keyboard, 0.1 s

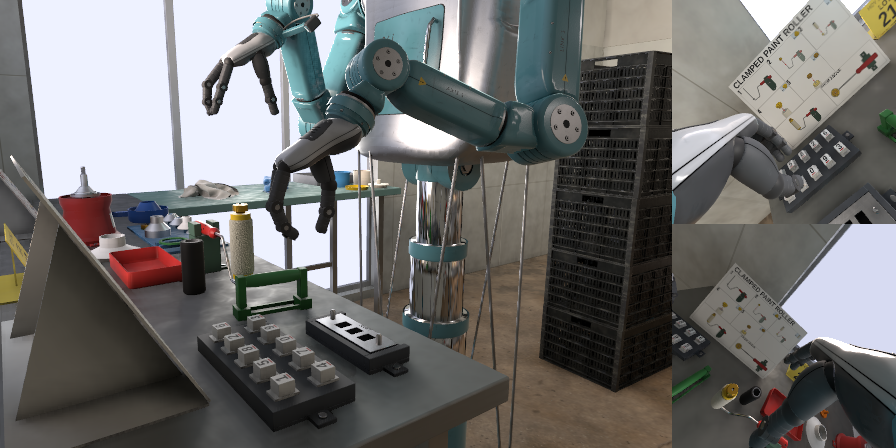R -166 -39 914, 0 100 0, -84 0 -55, 96, tips 15 -12 123, 21 106 124, 4 106 125. L -40 121 623, 1 100 0, 83 -1 55, 32, tips 15 -23 125, 21 -70 126, 4 -71 125. Base. Camera 303, 0 19 98, 100 0 0

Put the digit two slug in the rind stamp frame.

L> a10 f9 s3 x5 thumb 0 0 -1 index 0 1 -1 middle 0 -1 -1
